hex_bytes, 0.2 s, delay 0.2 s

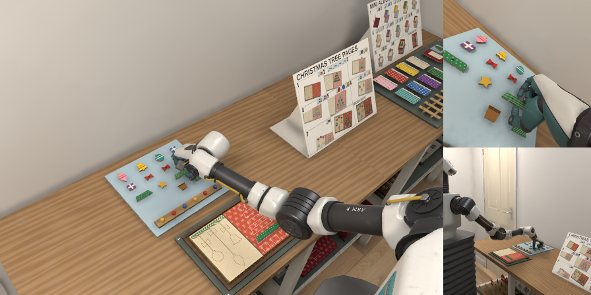R -29 1003 872, 0 100 0, -67 0 74, 12, tips 17 28 106, 18 66 108, 7 44 74, -10 40 66, -22 39 59. Base. Camera 1008, 6 71 70, 100 -9 0

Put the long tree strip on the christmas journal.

801804805800800800F117FC8477FD8007BA809800800800800800800800800800800800800
